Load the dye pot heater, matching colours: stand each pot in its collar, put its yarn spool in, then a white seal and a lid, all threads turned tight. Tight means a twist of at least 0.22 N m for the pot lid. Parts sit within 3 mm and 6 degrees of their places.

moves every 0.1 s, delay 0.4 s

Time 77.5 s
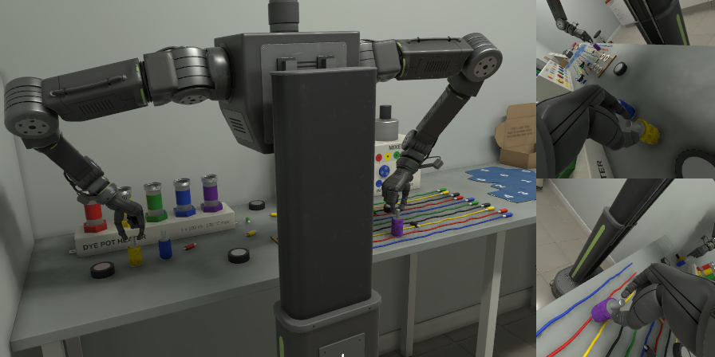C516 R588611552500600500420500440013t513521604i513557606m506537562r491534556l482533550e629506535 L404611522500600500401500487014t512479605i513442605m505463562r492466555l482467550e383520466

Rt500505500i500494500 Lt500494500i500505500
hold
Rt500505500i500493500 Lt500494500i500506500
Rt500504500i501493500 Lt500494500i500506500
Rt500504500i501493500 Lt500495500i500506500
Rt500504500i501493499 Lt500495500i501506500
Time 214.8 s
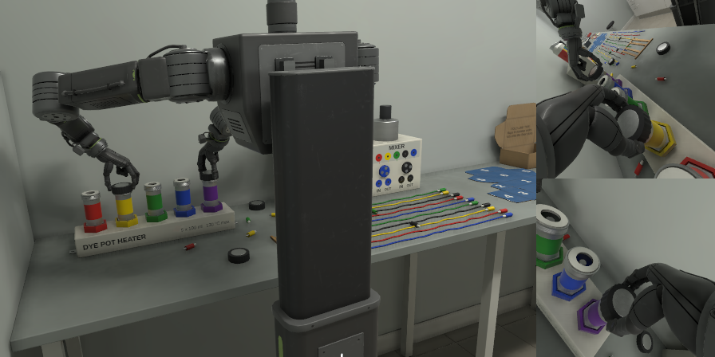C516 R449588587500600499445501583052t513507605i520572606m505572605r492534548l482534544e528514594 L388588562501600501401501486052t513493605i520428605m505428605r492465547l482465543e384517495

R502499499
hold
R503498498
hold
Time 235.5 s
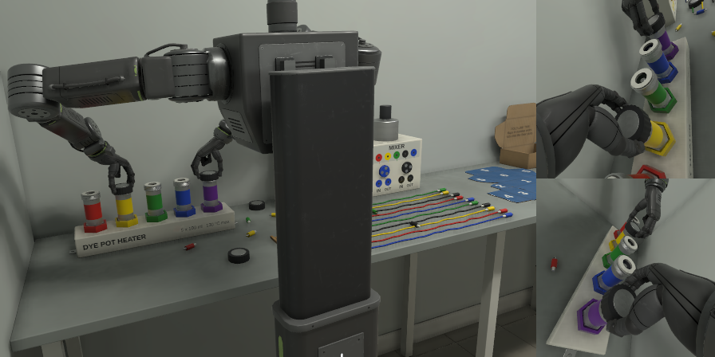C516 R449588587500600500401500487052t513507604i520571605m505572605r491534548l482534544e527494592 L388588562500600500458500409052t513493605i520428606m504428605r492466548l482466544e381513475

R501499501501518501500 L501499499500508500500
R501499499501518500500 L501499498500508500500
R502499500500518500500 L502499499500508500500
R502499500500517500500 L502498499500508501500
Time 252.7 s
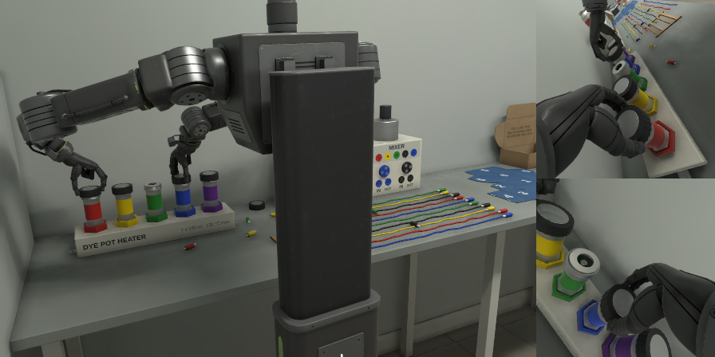C516 R428587578499600500441500581052t512507605i519572605m505572605r491536547l482535542e514528584 L367587554500600501414501449052t513493605i520428605m506428605r491464547l481465543e383526483

hold
hold
R502500500500496500500t500509500i500495500m500495500 L501499499500496500500t500490500i500505500m500504500
R502500500500491500500t500501500i500500501m500499500 L501498499500491500500t500499500i500500501m500501500e498496495
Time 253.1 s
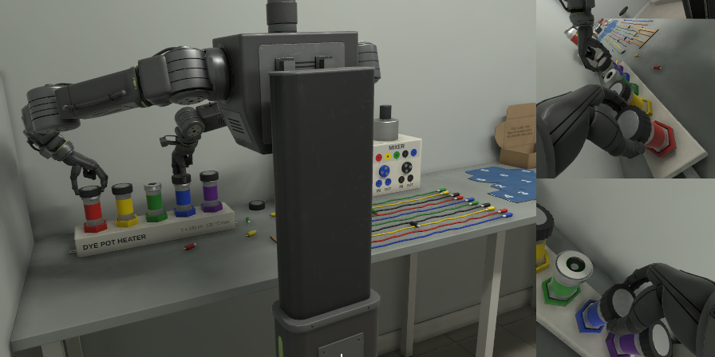C516 R428587578500600500455500589052t513507605i519572605m505572605r491536547l482535542e511529582 L367587554501600500407501464053t513494605i520429605m506429605r491464547l481465543e383523489

R503499500500484500500t500499500i500501500m500501500 L501498499500483500500t500501500i500499500m500499500
R502500499500475500500t499499500i500502500m500502500 L501498499500475500500t500502500i499499500m500499500
R502500499500461500500t499498500i500502500m500503500e525500514 L501499499500461501500t501502500i499498500m500498500
R502499499500448500500t499498500i500503500m500503500 L502499498500448501500t501503500i500497500m500497500
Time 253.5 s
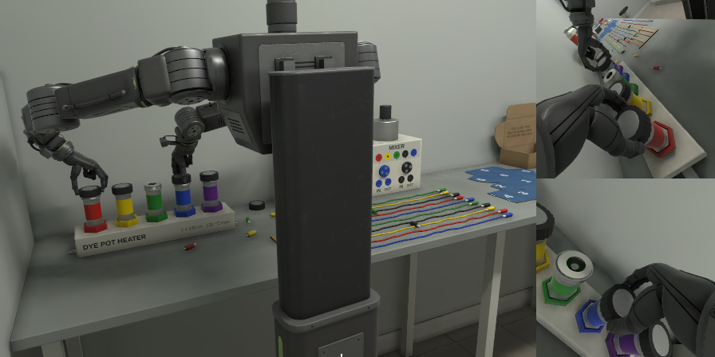C516 R428587578500600500454500589053t513507605i520572605m505573606r491536547l482535542e511529582 L367587554501600500407500462053t513494605i520428605m506428606r491464547l481465543e383523489

R502498499499439501500t499498500 L502499498500438500500t501503500i500497500m500497500
R502498499499436501500t500498500r500500502l500499503 L502498498501435500500t500502500
R502498500499440501500r500499503l500499502 L502498499502438500500r500501503l500501503
R501498501499445502500l501498505 L503498500502444500500
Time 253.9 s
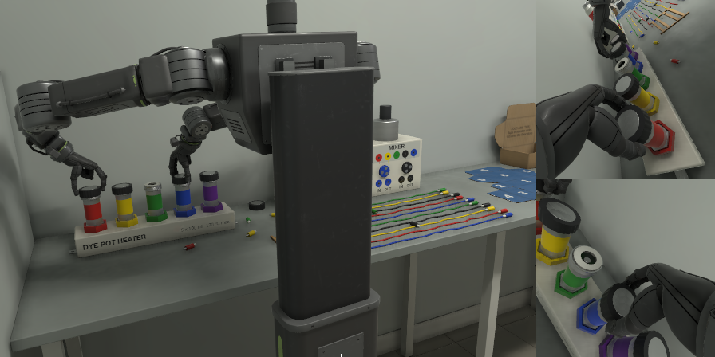C516 R429587578501600500428501569058t513504605i520575606m505575606r491536547l482535542e516528585 L367587554500600499425499434058t513496604i519426605m506426606r491464547l481465543e382521481

R500498502500448502500 L503498500502448500500r500501503
R499498501499449502500r500500502 L503498501502448500500r500501502l501501502
R500498500500448501500 L502497501501447500500r500500502l501500501e499498504
R501499498499444501500l500500501 L501497501501443501500l501500501
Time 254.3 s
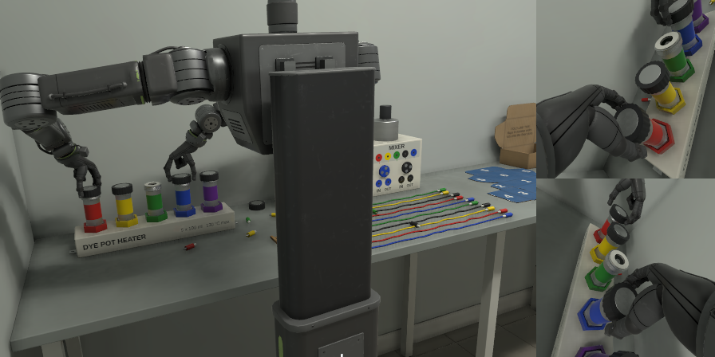C516 R429587578502600500400502504062t513502605i520577606m505577606r491535549l481534544e523525590 L367587553500600498488498401063t513499604i519423605m506423606r491465548l481466544e382516466

R501499498499441501500r500500502l500500501e451505470 L500497501502441501500r500500502l500500501
R501499497499455501500l500500501 L500498500502454502500l500500501
R501498498500474501500l500500502 L500498500501473501500t500499500r500501502l500501502
Rr500500502 L501499500500490501500r500501502l501501502
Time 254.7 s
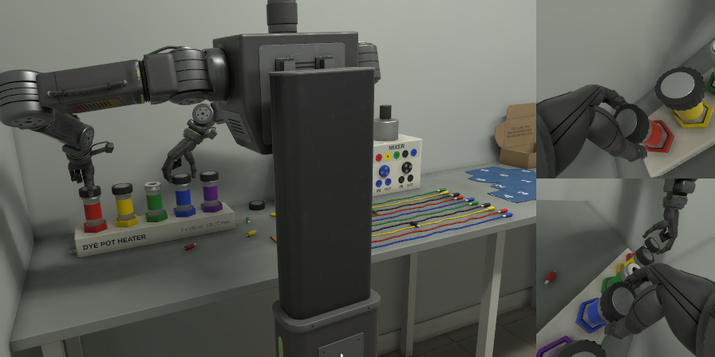C516 R429587579501600501411501454062t513502605i520577605m505577606r492535551l482533548e521528588 L368587553501600498539498408063t513499604i519423605m506423606r491466551l482467546e383515463

Lr500500502
Lr500500502l501500501
Rr500499501 Ll500500501
R501499499500502500500t500503500i500496500m500495500r500499501 L501499499500501500500t500495500i500505500m500505500
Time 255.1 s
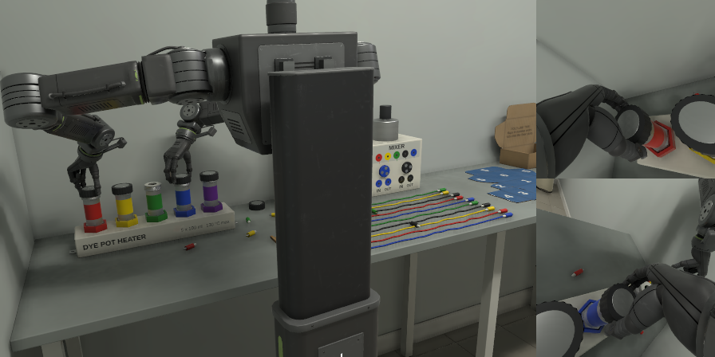C516 R428587578500600500448500414062t513502605i520577605m505577606r492535553l482533549e508529580 L367587554500600500582500443063t513499604i519423605m506423606r491466553l482467548e382516468

R501499499500505500500t500509500i500490500m500490500 L501499499500505500500t500489500i500511500m500510500
R502499498500508500500t500510500i500489500m500489500 L501499499500508500500t500498500i500501500m500502500
R503499498500509501500t500503500i500499500m500500499 L502499499500510500500t500494500i500502500m500502499r500500499
R503499499500512501500t500506500i499500500m500498499r500500499l501500499 L502499499500512500500t500486499i500505500m500504499r500500497l501499498
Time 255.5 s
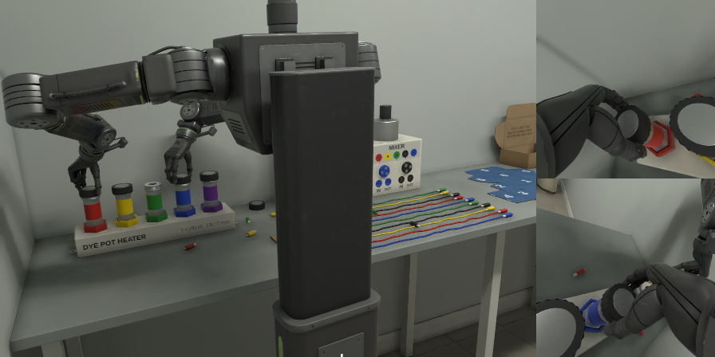C516 R429587579500600500449500414062t513502605i520577605m505577606r492534555l482533550e508529580 L367587554500600500583500444062t513498604i519423605m506423606r491466555l482468550e382517469

R503499500500516500500t502513500i499496500m500495499r500500497l501500498 L502499499500516500500t500481499i500509500m500508499
R502499500500526500500t503518499i499492500m500491499 L502499500500526500500
R502499500500539500500l500500498e527488518 L502499499499540500500t500481498i499512500m500510499r500500498l500500498
R502499499500549500500t502517498i499490499m500489498r500500498l500500498 L502499499500550500500r500500498
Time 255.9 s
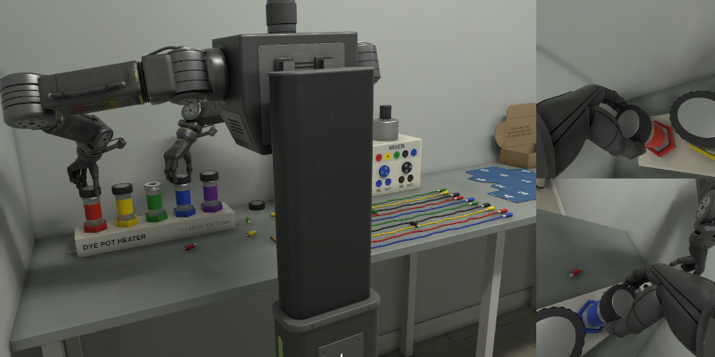C516 R428587578500600500442500419055t512505605i520572606m505573606r492534555l482533550e510529581 L367587554500600500578500437055t514494605i520427605m506427605r491466555l482468550e382516467

R503499499500552501500r500500498 L502499499500554500500i499512499m500511498r500500498l500500498
R503499498499551501500r500500498l501500498e513482510 L500500499501553500500r500500498l501499498
R503500498499552501500r500500498e510499504 L500500499501553500500
R502500498500554501500 L500499500501556500500t502482498m500510499r500499498l500499498
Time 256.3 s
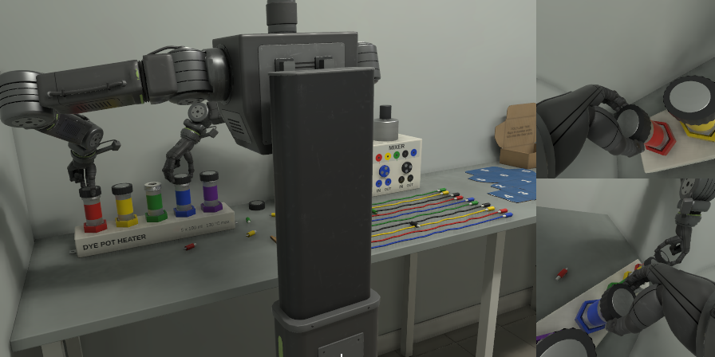C516 R428587579501600501418501442053t513507605i520572606m505572605r492534553l482533548e517529586 L368587554500600499552499415052t513492605i520427605m505427605r492466552l482467547e382515464

R501499500501558501500r500500498l500500498 L502499500501560500500
R500499500501562500500 L502499500501564499500
R500499500501564500500e472514483 L503499500501566499500r500499498l500499499
R501499500501566500500e463510478 L503499499500567499500e505513562
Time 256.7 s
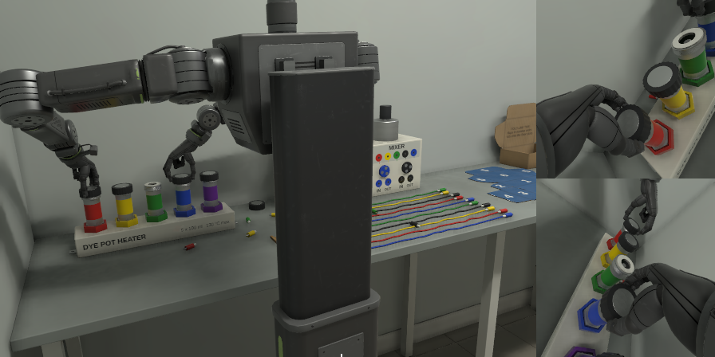C516 R429587578501600500400501498052t513507605i520572605m505572605r492534550l483533546e523522591 L367587553500600499493499400052t513492605i520427605m505428605r492466550l482466545e382515464

R502499500501556500500e463502479 L503499499500558500500
R502498499501537500500r500501499l500501499 L503498499500537500500
hold
L503498498499505500500t499481498i499511500r500499500
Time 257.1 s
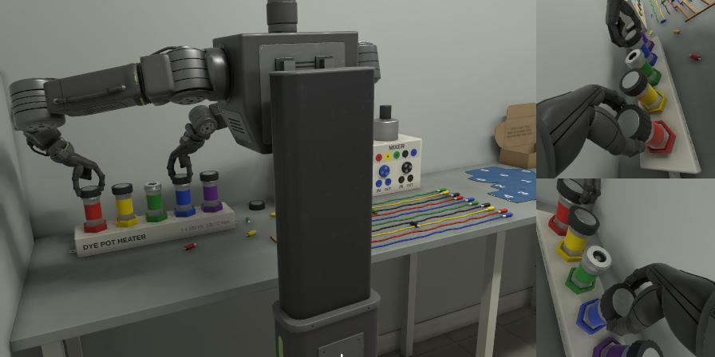C516 R429587578501600499423501564052t513507605i520572605m505572605r492533549l482533544e520528588 L367587554500600500428500430052t514492605i520428605m505428605r492465548l482465543e382519475

hold
Rr499501499l500501500
L502499499
hold
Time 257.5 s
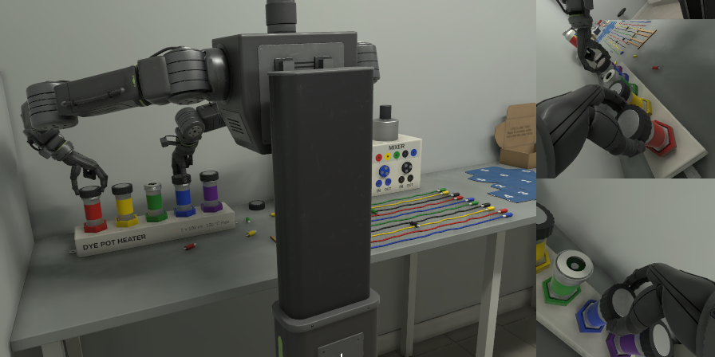C516 R429587578500600499455500589052t513507605i520572605m505572605r492534548l482534543e511528582 L367587554500600501406500466052t514493605i520428605m505428605r492464547l482465543e383521489

hold
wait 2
R502498499500496500500t500510499i500495500m500495499r500501500 L502499499500496500500t501489499i500506500m500505499
R502498499500491500500t500501500i500499500m500499500r500500499 L502499499500491500500t500499500i500501500m500501500
R502498499500484500500t500499500i500501500m500501500r500499500 L502498499500484500500t500501500i500499500m500499500
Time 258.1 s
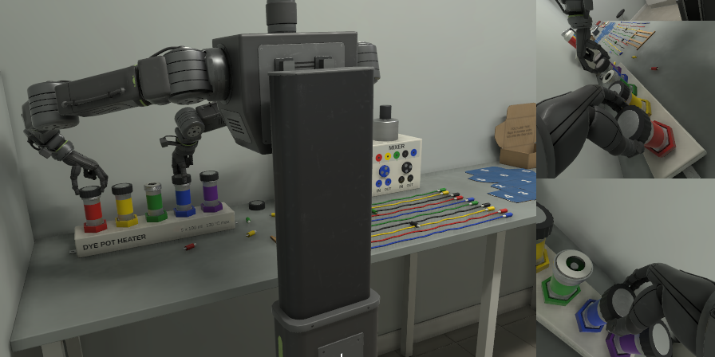C516 R429587578500600500455500590052t513507605i520572605m505572605r491535547l482535543e511528582 L367587554500600500406500466052t512493605i519428606m505428605r492464547l482465543e383521490

R502498499500475500500t500499500i500502500m500502500r500499500 L502499499500475501500t500501500i500498500m500498500
R502499499500461500500t499498500i500502500m500502500e524500514 L502499499500461501500t500501500i500498500m500498500e496491466
R502499499500448500500t499498500i500502500m500503500r500501500 L502499498500447501500t501502500i500497500m500497500
R502499499500439501500t500497500i500502500 L502499498501437500500
R502499499500436501500t500498500i500502500 L502498498501434500500m500498500r500500501l500500501
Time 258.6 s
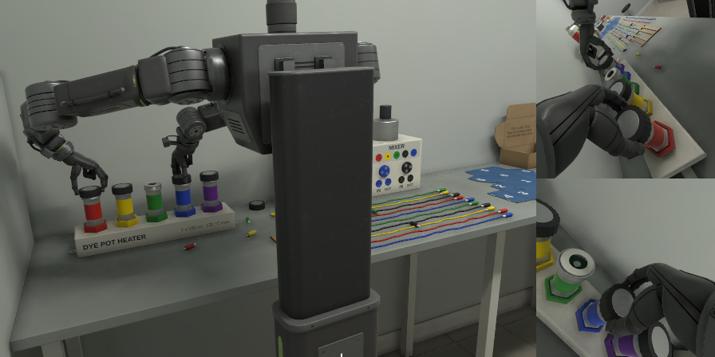C516 R429587578501600500448501585055t514505605i520573605m505573605r491535547l482535543e512528583 L367587554500600500409500458055t512495605i520427606m505427605r492464547l482465543e383521487

R502499500499440501500t500499500r500500501l500500501 L502498499502438500500t500501500r500502503l500502502
R501498501499446501500r500499502 L502498500502444500500t500501500r500501503l500501502
R500498502499450502500 L503498501502449500500r500503503l501502503
R500498501499451502500l500500501 L503498501502450500500r500501503
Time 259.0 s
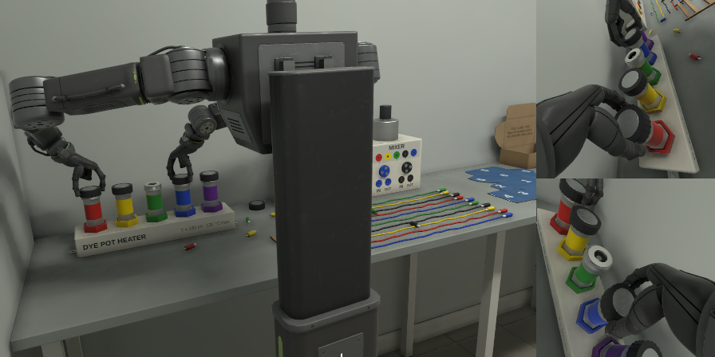C516 R429587578502600500412502547060t513503605i520575605m505576605r491535547l482535543e520526588 L367587554499600498443498418060t512496605i520424606m505424605r492464547l482465543e381517473

R501499500500450502500r500500502 L502498501501449500500r500501503l501501502
R502499499500446501500r500500504l501498503 L501498500501444501500l500501502e498501512
R501499499500442501500r500499503l500499503e453507472 L500497501501440501500r500500502
R501499498499452501500r500499503 L500497501502450502500r500500502
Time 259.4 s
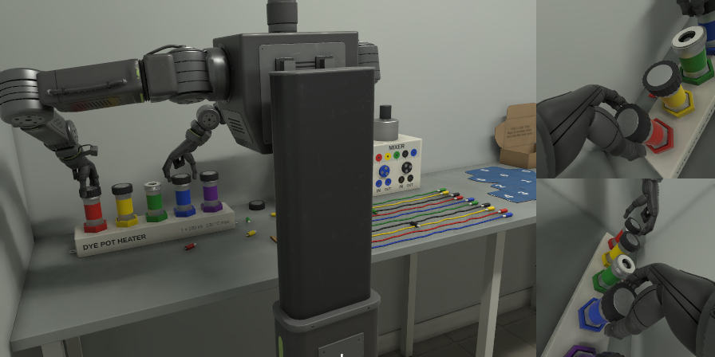C516 R429587578502600500401502483062t513502605i520577605m505577605r491534549l481535544e523524590 L367588553500600498508498400061t512497605i520423606m505423605r492465550l482466545e382514464

R501498498499470501500r500500502l500500501 L500497500502469502500l500500501
Rr500500502l500500501
Lr500500501
Rr500500502l500500501 Ll500499501
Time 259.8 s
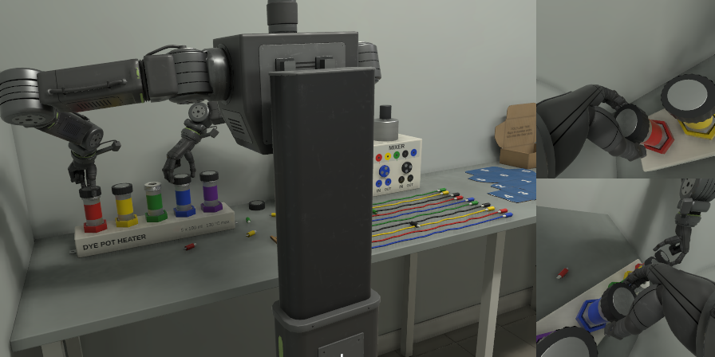C516 R429587579501600501429501430062t513502605i520577605m505577605r492534552l482534547e515530585 L368587553501600498565498424062t512498605i520423606m505423605r492466553l482468548e382514466

R502499499l501499502 L502499500
R501500499501502500500t500504500i500495500m500496500 L501500500499501500500t500497500i500503500m500504500
R501500499501504500500t500509500i500489500m500490500 L500500500499504499500t500491500i500509500m500509500
R501500499501507500500t500512500i500489500m500489500 L500500500499508499500t500489500i500511500m500512500
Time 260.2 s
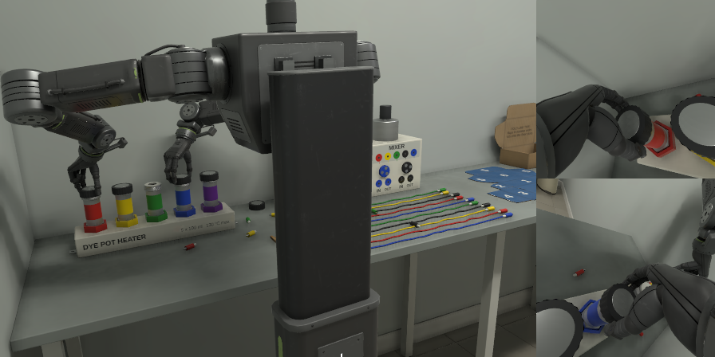C516 R428587578500600499450499414062t513502605i520577605m505577605r492534554l481534548e508529580 L367587554500600501583501444062t512498605i520423606m505423605r492466555l482468549e382515469

R502499499500509500500t500503500i500499500m500499500r500500499 L501499500500510500500t500497500i499500500m500501500
R502499500500512500500t500511500i499497500m500498499r500500498l500500498 L502499500500512500500t500490500i499501500m500502499r500499498l501500499
R502500500500516500500t501518499i499494500m500494499r500500497 L502499499500515500500t500482499i499504500m500505499r500500497l501500498
R502500500500524500500t502518499i499492500l501500498e519496513 L501499499500523500500t500481499i500507500m500508499
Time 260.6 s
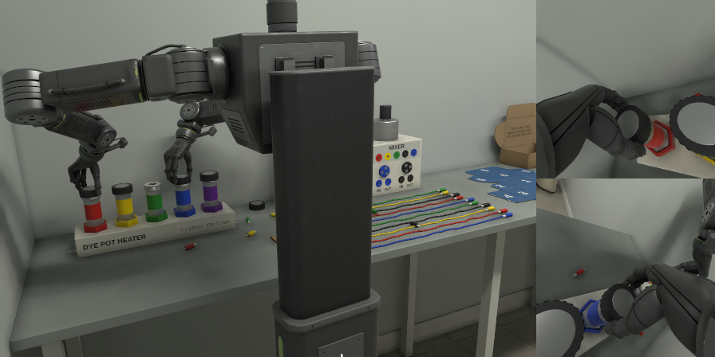C516 R429587578500600500448500414056t513505605i520573605m505573605r492534556l482533550e508529580 L367587554500600500582500443056t512495605i520427606m505427606r492467555l482467550e382515470

R502499500501536500500t502519498i499490500m500490499r500500498l501501498 L501500499500537500500t500481498i500509500m500510499r500500498l500500498
R502499500501548500500r500500498 L501500499500549499500m500510498r500500498l500500498
R502499499500552501500i499489499r500500498l500500498 L501500499500554500500r500500498
R502500498499552501500r500500498l500500498e513479511 L501500499500553500500t500483498i499510499r500500498l500500498
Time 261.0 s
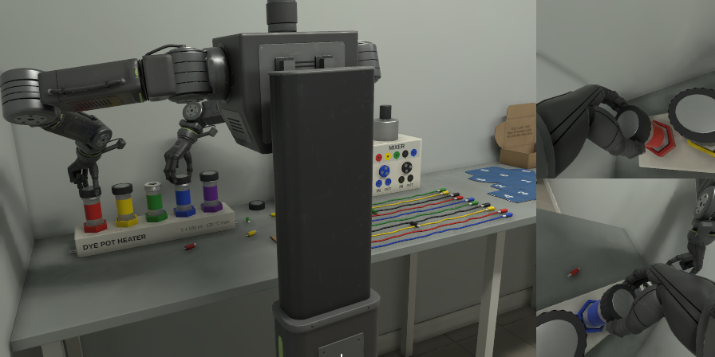C516 R429587578500600500438501422053t512506605i520572605m505573605r492534554l482533549e512530582 L367587554500600499574499433053t513493605i519427606m505427605r492466554l482467549e382514468

R502500498499551501500e509494505 L500500500501552500500
R502500498499553501500r500500498l500500498 L500500500501554500500r500500498l500499498
R501500499500556501500 L501499500501557499500
R501500500501560501500 L502499500501561499500
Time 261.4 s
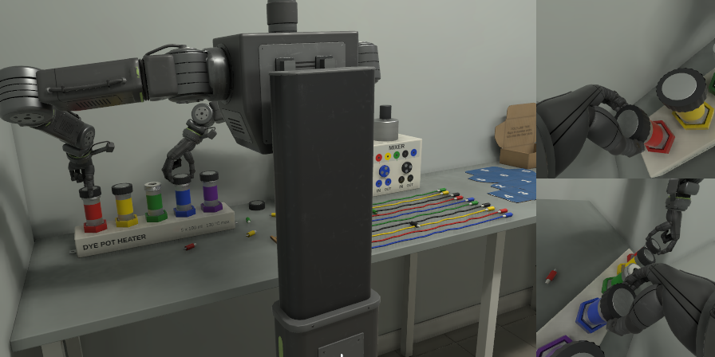C516 R429587579502600502408502460052t513507605i521572605m506573605r492534552l482534546e521524589 L368587554501600498533498406052t513492605i520427606m505427605r492466551l482467547e382513464

R500500500501563500500t503518498r500501498l500501499 L503499500501565499500r500499498l500499499
R500499500500565500500 L503499500500567499500
R501499500500561500500e463506477 L503499500500563499500e507512561
R502499500501543500500 L503499500500544499500
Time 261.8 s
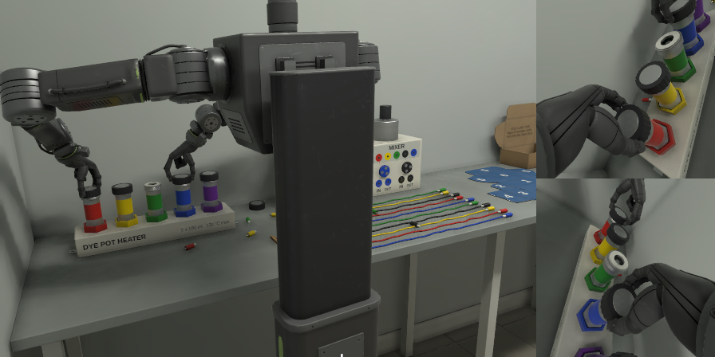C516 R429587578501600500401501511052t512508605i521572605m506573605r492533550l482533545e523524590 L367587554499600498480498402052t514493605i520428605m505428605r492466550l482466545e382515468

Lt498482498i500509500r499499499l500500499
hold
R502499499r500501499l500501499
L503499499
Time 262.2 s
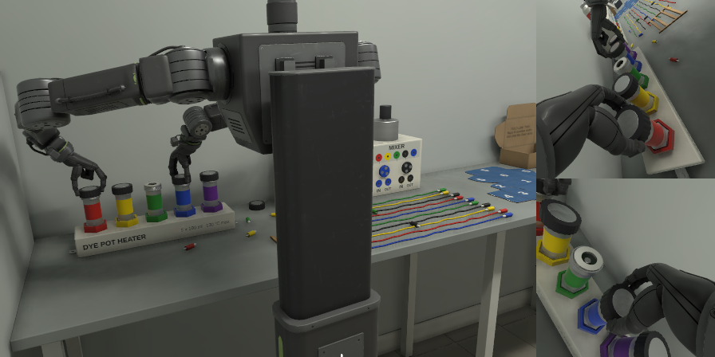C516 R428587578500600499439501579052t513507605i521572605m506572605r492534548l482534543e515529584 L367587554499600500414499449052t514493605i520428605m505428605r492466548l482465543e382520484

Rt502518498i498491500 Lt499483498i499508500m500509499r500499500
R502499499500498500500t501509500i499496500m500496500 L502499499499498500500t499492500i499504500m500504500
R502499499500494500500t500499500i501500500m500500501r500499501l500499501 L502499499500494500500t500500501i500499500m499500500r500501500
R502499499500487500500i500501500m500501500 L502499499500487500500t500501500m500499500r500501500
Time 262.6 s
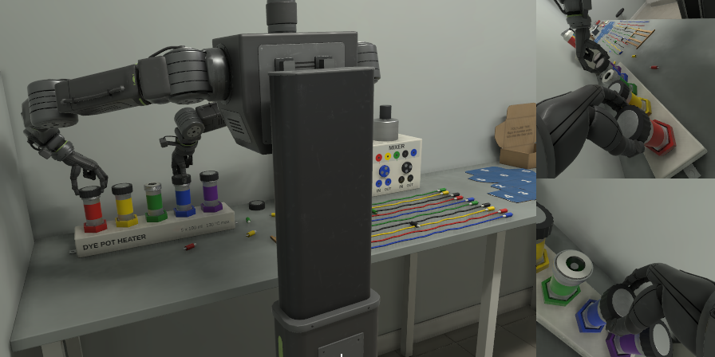C516 R428587578500600500456500590052t514507605i521571605m506572605r492534548l482534543e511528582 L367587554499600501406500466052t513493605i520428605m505428605r491465547l482465543e383520490

R502499499500480500500t499498500i500501500m500501500 L502499499500479500500t500501500i500498500m500498500
R501500499500467500500t499498500i500502500m500502499 L501499499500466500500t500501500i500498500m500498500
R502500499499453500500t499497500i500503500m500503500e529498516 L501499499500452500500t501502500i500497500m500497500
R502499499499442500500t500498500 L502499498500441500500
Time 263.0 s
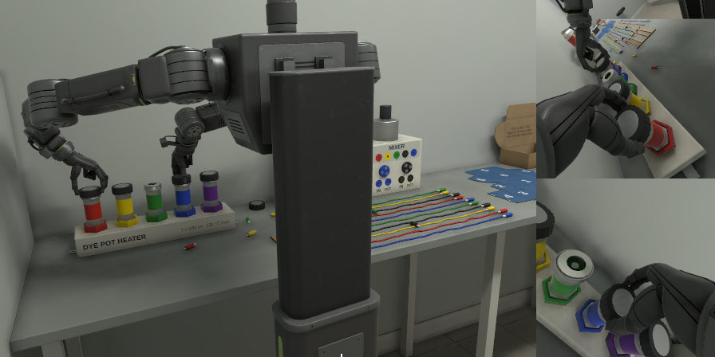C516 R429587578501600500454500589054t514506605i520572605m505573606r492535547l482535542e511528582 L367587554499600500407499464054t512494605i520428605m506427605r491464547l482465543e383520489

R503498499499436501500i500502500m500502500r500500502l500500501 L502499498500435500500r500500502l500500502
R502498500500438501500l501499503 L503498499501436500500t500501500r500501503l500501503
R501498501500444502500t499500500r500501504 L503498499501442500500i499500500r500501506l501502505
R500498502500449502500r500500503l500500501 L503498500502447500500e500490486
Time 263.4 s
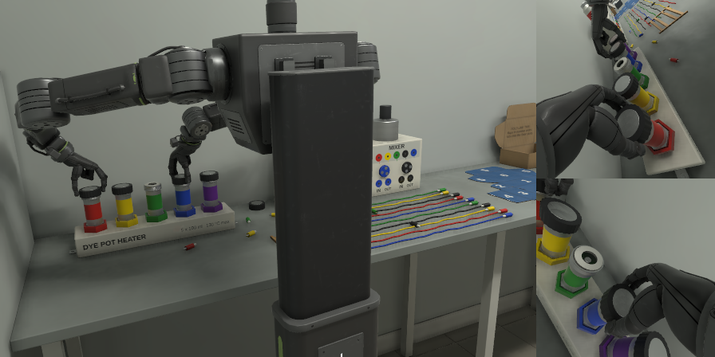C516 R428587578501600500432501574058t514504605i521574605m505574605r492534548l481534543e517527586 L367588554499600500419499441058t512496605i521425605m505425605r492465547l482465543e382519480

R500498502499451501500l500500501 L503499500502449500500l500500503
R501499500499451501500r500499502l500500502 L503498501502449500500r500500503l500500501
R501499499499448501500i499500500 L502498501501447501500r500500502l500500501
R501499498500443501500r500500502l500500502 L500497501501441501500l500500501
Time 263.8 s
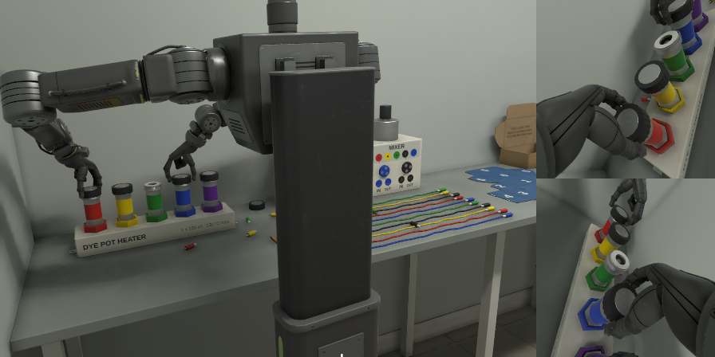C516 R429588578502600500401502511062t514502605i521577605m505577606r492534550l482534545e523524590 L367588553499600497479497402061t513497605i521423605m505423605r492466549l481466545e382515466

R501499498499446501500e453503471 L500497501501444501500r500500501
R501499498499462501500r500500502l500500501 L499498501502461501500l500500501
Rl501499502 L500499500
L501499499500494501500
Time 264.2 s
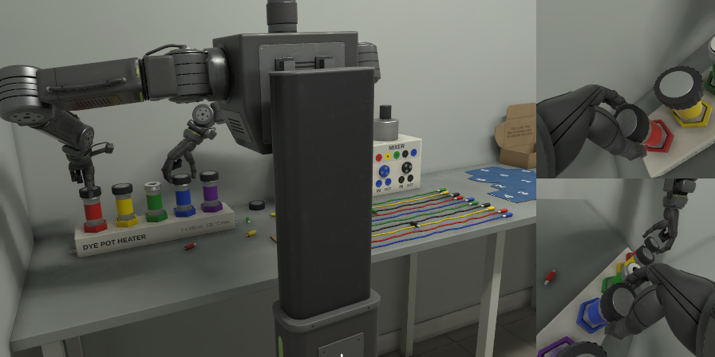C516 R429587579502600501414502449062t513502605i520577605m505577605r492534553l482533547e520529587 L368588553501600498545498411062t513498605i520424605m505423605r492466554l482467548e382513464

hold
hold
hold
hold
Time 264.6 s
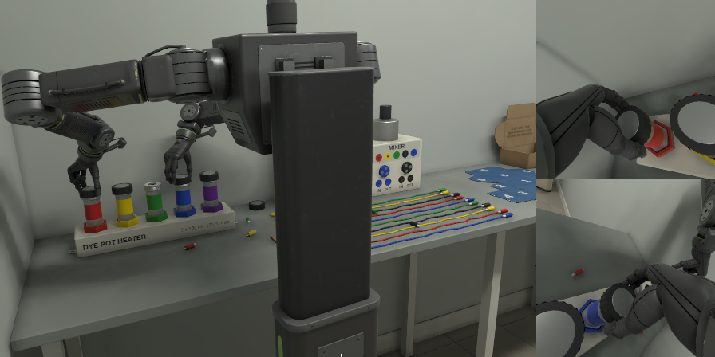C516 R428587579500600500448500415062t513502605i520577605m505577605r492534555l482533549e508529580 L367588554501600500582499443062t513498605i520424605m505423605r492466555l482467549e382515469

hold
R501500499
hold
hold
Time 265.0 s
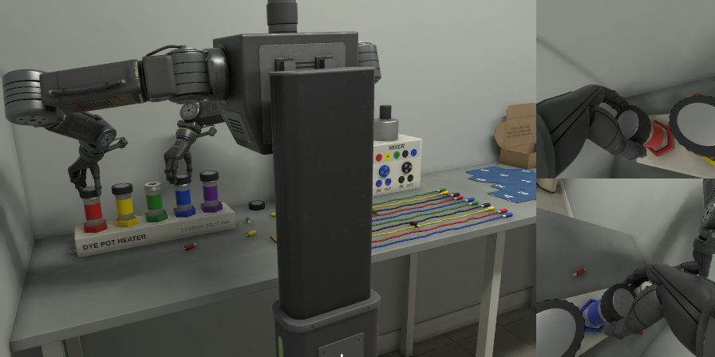C516 R429587579500600500449500414062t513502605i520577605m505577605r492534555l483532550e508529580 L368587554500600499583499444062t513498605i520424605m505423605r492466555l482467550e381515470

hold
R503499499500503500500t500503500i500495500m500496500 L501499499500503500500t500498500i500504500m500505500
R503498498500507500500t500509500i500489500m500490500 L501499499501507501500t500492500i500510500m500510500
R503498498500509500500t500511500i500489500m500488500 L501498499501510501500t500491500i500511500m500511500
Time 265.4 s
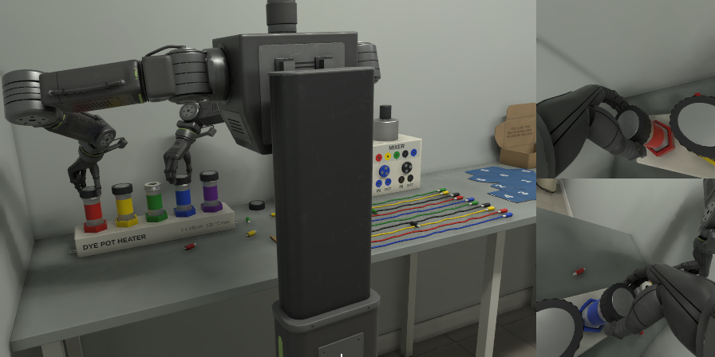C516 R428588579500600500449500414062t513502605i520577605m505577605r492534555l483532550e508529579 L367587554500600499583499444062t513498605i520424605m505423605r492466555l482467550e381515470

R503498499500511501500t500499500i500499500m500500499 L502498499501511500500t500498500i500499500m500501500
R503499499500515501500t501506500i500498500m500499499r500500499l500500499 L503498499500515500500t500495500i500502500m500501500
R503499500500521500500t502515499i499495500m500496499r500500497l500500498 L502499499500521500500t500488500i500505500m500505499r500500498l501500498
R503499500500533500500t503519499i499491500m500492499e524491516 L503499499500534500500t500483498i499510499m500509498
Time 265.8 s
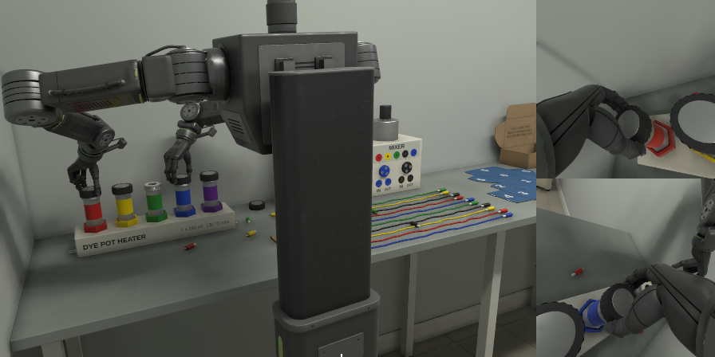C516 R428587578500600500445500416054t512505605i520572605m505572606r492534555l483532550e509529580 L367587554500600500580500440054t513495605i520428605m505429605r492466555l482467550e382515469

R502499499500545500500t503517499l501500498 L503500498500547499500r500500497
R502499499500551501500t503518498i499488499m499489498r500500498l501500498 L502499498500553500500t501483498i499511499m500510498l501500498
R502499498500551501500t502517498i499487499r500500498e515476512 L501499499501553500500r500500498
R503499498500549501500r500500498l500500498e510492506 L500499499501551500500r500500498l500500498
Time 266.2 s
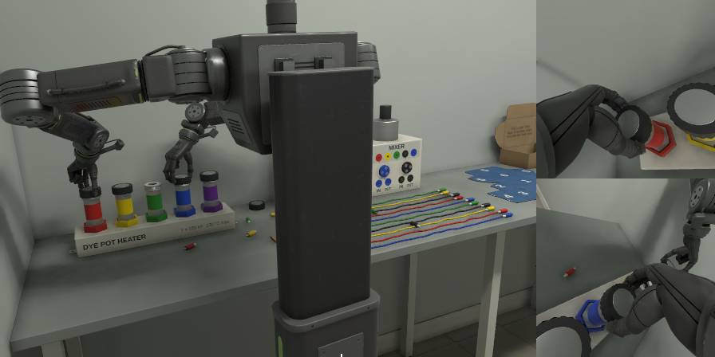C516 R429587578500600500430501428053t512507605i520572605m506573605r492534554l482533549e514530584 L367587554500600500567500426053t513494605i520428606m505428605r492466554l482467549e382514466

R503499498500551500500i499488499m500490499r499500498l500500498 L500499500501552500500r500500498l500500498
R502499498500554501500 L501499500501555500500
R501499499501558501500r500500498l500501498 L503498500501560500500t500484499r500500498l500500498
R501499499501561501500 L503498500500563499500e500512548
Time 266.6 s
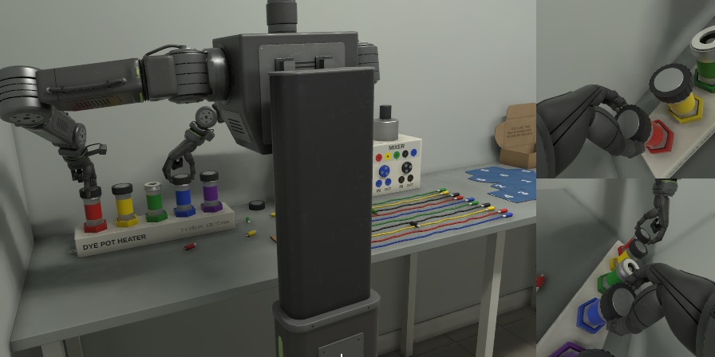C516 R429588579501600501403501478052t513507605i520572605m505572605r492533551l483533547e522523590 L368588553500600499514499401052t513493605i520428605m505429605r492467552l483467547e382513463

R501499500501564500500e469514481 L503499499500566499500
R501499500501564500500t502518498m500491499r500501499l500501499e462509477 L502498500500565499500t499483499r500499498l500499499
R501498500501548500500 L502498499500550499500
R502498499501528500500
